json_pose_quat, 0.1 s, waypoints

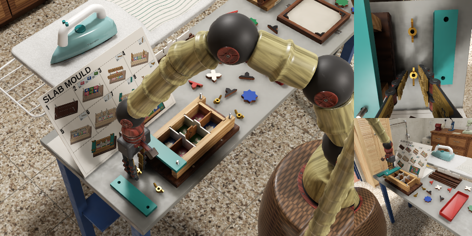R 532 273 860, 0 0 -100, -1 100 0, 31. Base. Camera -156 816 2207, 43 -45 -78, -73 -69 0
{"arm": {"position": [0.532, 0.273, 0.860], "rotation": [0.000, -0.007, 1.000, 0.001], "gripper": 0.031}, "base": [0.000, 0.000, 0.000]}

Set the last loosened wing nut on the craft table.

{"arm": {"position": [0.533, 0.274, 0.884], "rotation": [0.001, -0.007, 1.000, 0.001]}, "base": [0.000, 0.000, -0.001]}
